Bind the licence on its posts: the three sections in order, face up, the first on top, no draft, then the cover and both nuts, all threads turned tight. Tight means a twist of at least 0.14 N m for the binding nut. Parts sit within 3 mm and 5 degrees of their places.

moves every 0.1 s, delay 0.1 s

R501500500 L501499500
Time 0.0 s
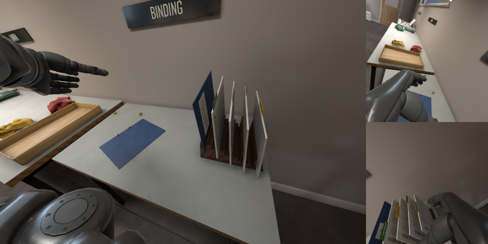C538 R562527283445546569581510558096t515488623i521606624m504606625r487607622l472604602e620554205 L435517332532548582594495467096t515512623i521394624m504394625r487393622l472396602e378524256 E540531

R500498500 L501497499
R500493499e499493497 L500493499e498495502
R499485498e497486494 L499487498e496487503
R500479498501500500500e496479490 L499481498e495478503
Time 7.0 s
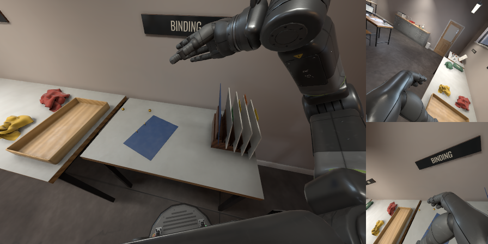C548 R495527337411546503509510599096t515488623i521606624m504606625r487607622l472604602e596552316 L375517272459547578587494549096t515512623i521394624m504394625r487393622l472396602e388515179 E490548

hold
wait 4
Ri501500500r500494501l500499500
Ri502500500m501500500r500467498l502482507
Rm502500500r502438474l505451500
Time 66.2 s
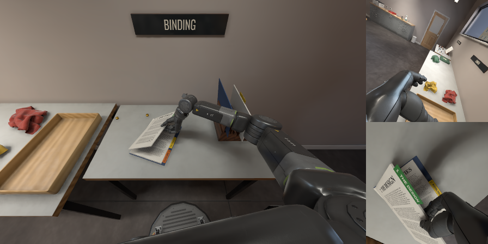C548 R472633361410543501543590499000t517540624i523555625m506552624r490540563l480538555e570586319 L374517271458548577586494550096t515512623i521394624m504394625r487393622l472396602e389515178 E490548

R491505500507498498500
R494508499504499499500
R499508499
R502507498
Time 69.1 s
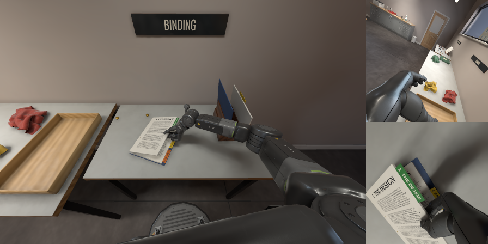C548 R475649360409542504542590506000t517540624i522555625m506553625r490540563l480538555e572593315 L374517271458547577586494550096t515512623i521394624m504394625r487393622l472396602e389515178 E490548

R507517497493503478500t500498500i500501500m500501499
R506518496495502477500t500499500i500502500m500501499
R507515497497501480500t500498500i500503500m500501499
R513507495499500486500t499492499i500509499m500508499r500500501l500500501
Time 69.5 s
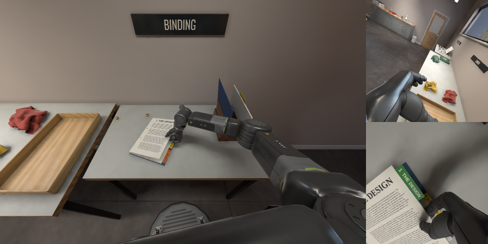C548 R478657358425566502566575498006t517536625i523558626m507556626r490540563l480538555e561589318 L374517271458548577586494550096t515512623i521394624m504394625r487393622l472396602e389515178 E490548

R518495495500500491500t498491499i501509499m499509499r500500502l500500503
R515477495500500494500t498493500i501507500m499509499
R508462498499502494500t499498500i501501500m500504500r500500502l500501503
R505453499495509497500i500497500m500500501l500501502
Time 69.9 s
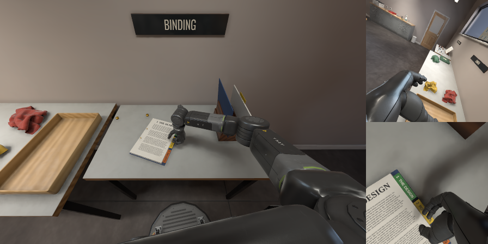C548 R483653357433575502575567497024t515528624i523568625m506566625r490540565l479538557e563585320 L374517271458547577586494550096t515512623i521394624m504394625r487393622l472396602e389515178 E490548

R507449501491518500500i500497500m500498501
R512451503488525503500m500498500
R516455505487528504500l500500501
R520461507487530505500
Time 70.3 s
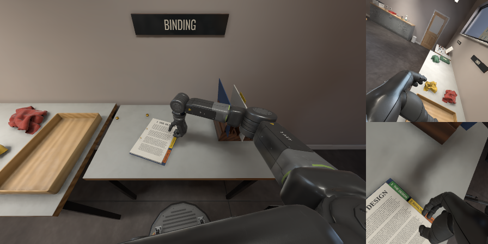C548 R487634357435575510571565471021t515529624i524565625m506565625r490540566l479539559e568578322 L374517271458547578586494550096t515512623i521394624m504394625r487393622l472396602e389515178 E490548

R522463509487530505500
R523466510486530505500
R524467511486529505500
R525468511486530505500
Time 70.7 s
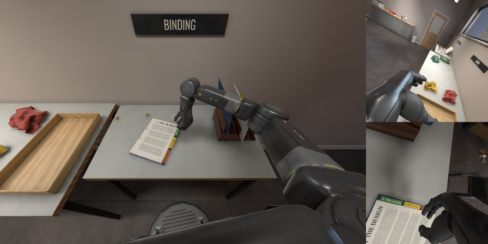C548 R495620361437574523547560435021t515529624i524565625m506564625r490540566l479539560e574574322 L374517271458548577586494550096t515512623i521394624m504394625r487393622l472396602e389515178 E490548

R526469512487530504500
R528469513487530504500
R529469513487530505500
R530470514486530505500
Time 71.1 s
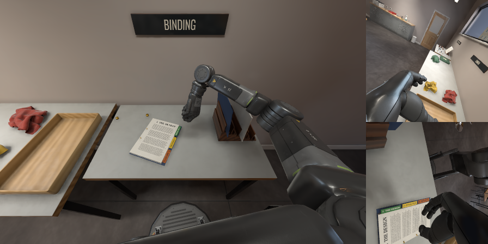C548 R505608366444576534512548413021t515529624i524565625m506564625r490540566l479539560e582571320 L374517271458547577586494550096t515512623i521394624m504394625r487393622l472396602e389515178 E490548

R530470514486529505500
R531469515487529504500
R531469516487530504500
R532470516487530504500
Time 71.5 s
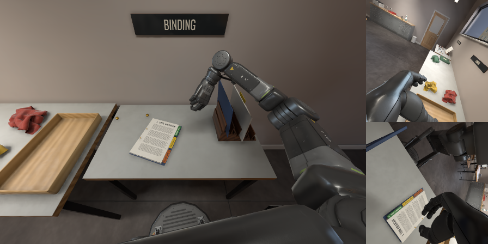C548 R517596372455580540473531409021t515529624i524565625m506564625r490540566l479539560e588567319 L374517271458547578586494550096t515512623i521394624m504394625r487393622l472396602e389515178 E490548

R533471517486530505500
R534471517486530505500
R534473517486530504500
R534474516487530504500
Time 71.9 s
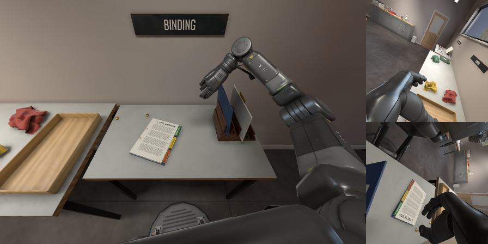C548 R531585379466585541436511424021t515529624i524565625m506564625r490540566l479539560e594562317 L374517271458547577586494550096t515512623i521394624m504394625r487393622l472396602e389515178 E490548

R534477516487530504500
R535481517487530504500
R534486516487529504500
R531495514487528504500
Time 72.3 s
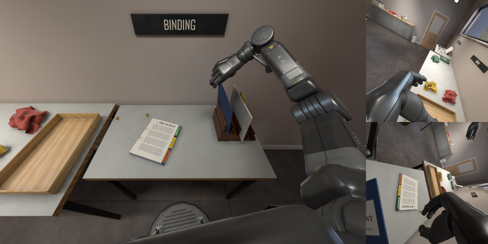C548 R544577385477590536411496455021t515529624i524565625m506564625r490540566l479539560e598559314 L374517271458547577586494550096t515512623i521394624m504394625r487393622l472396602e388515178 E490548

R526504512488526503500
R518513508491520502500
R510516504494514501500
R504511501
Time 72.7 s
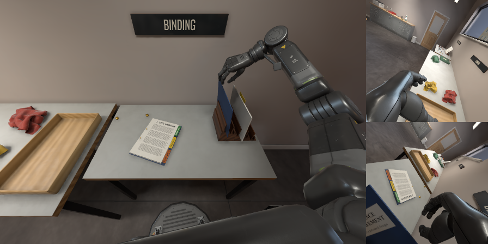C548 R554580388484595528402487488021t515529624i524565625m506564625r490540566l479539560e602560311 L374517271458547577586494550096t515512623i521394624m504394625r487393622l472396602e388515178 E490548

R501505501
hold
R499499500500500500500
hold
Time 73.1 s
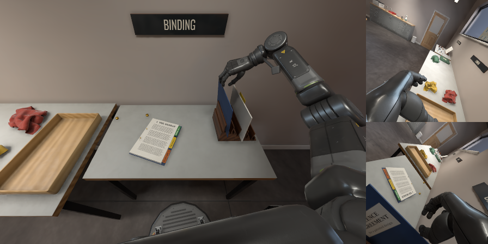C548 R554581389485595528401487490021t515529624i524565625m506564625r490540566l479539560e603560311 L374517271458547577586494550096t515512623i521394624m504394625r487393622l472396602e388515178 E490548

hold
R501509501
R502518502
R503525503
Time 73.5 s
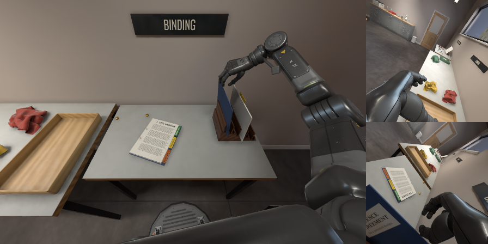C548 R555584389485595527401487490021t515529624i524565625m506564625r490540566l479539560e603562311 L374517271458547577586494550096t515512623i521394624m504394625r487393622l472396602e388515178 E490548

R503526502
R503524501
R503522501501500500500
R503518500
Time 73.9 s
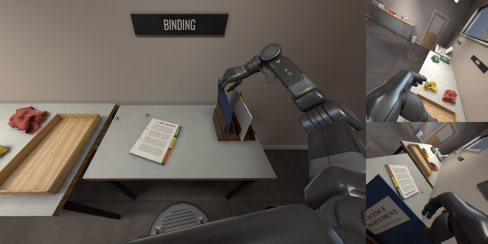C548 R556593389484595528401487490021t515529624i524565625m506564625r490540566l479539560e604566309 L374517271458547577586494550096t515512623i521394624m504394625r487393622l472396602e388515178 E490548

R502516500
R501510500
hold
hold
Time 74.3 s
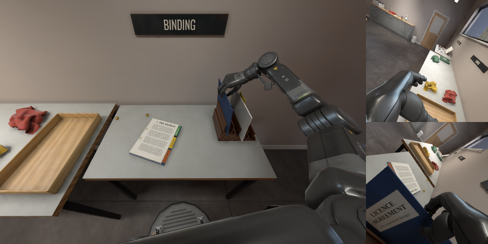C548 R557598389484595528401487490021t515529624i524565625m506564625r490540566l479539560e604568309 L374517271458547577586494550096t515512623i521394624m504394625r487393622l472396602e388515178 E490548

hold
hold
hold
R499500500
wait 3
R499499501500501497500t500502500i500497500m500498500
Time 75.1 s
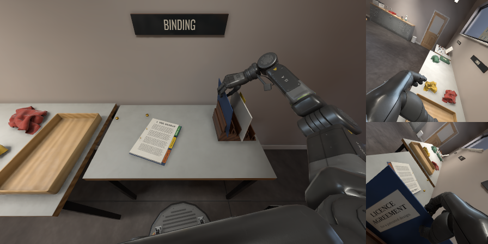C548 R556598389484595528401487490021t515529624i524565625m506564625r490540566l479539560e604568309 L374517271458547577586494550096t515512623i521394624m504394625r487393622l472396602e388515178 E490548

R499499501500502495500t500504500i500495500m500496500
R499499501500503492500i500495500m500496500
R499499500500503489500t500504500i500495500m500495500
R499498500501503488500t500503500i500495500m500495500
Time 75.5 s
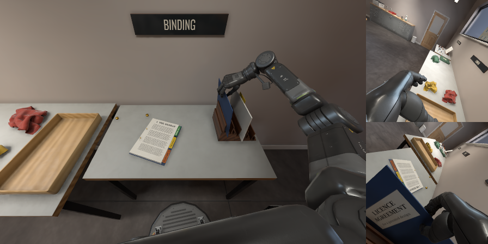C548 R557598389495596529400497493012t515533624i524559626m506560625r490540566l479539560e604566309 L374517271458547577586494550096t515512623i521394624m504394625r487393622l472396602e388515178 E490548

R498499500501503489500t500503500i500495500m500495500
R499499501500503491500t500503500i500494500m500495500
R499500501500502493500t500503500i500494500m500495500
Rt500504500m500495500
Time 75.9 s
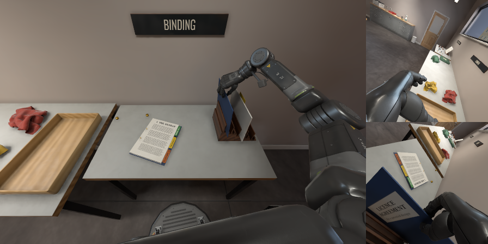C548 R557598390509595529401510497002t515536624i524553626m506554625r490540566l479539560e603564310 L374517271458547577586494550096t515512623i521394624m504394625r487393622l472396602e388515178 E490548

R500499500i500498499
Rt500507498i499494498m500497498l500500499
Rt502523490i496488494m499491494r500501498l500501498
Rt505536480i494481490m498484489r500500497l501500497
Rt505534481l501499495
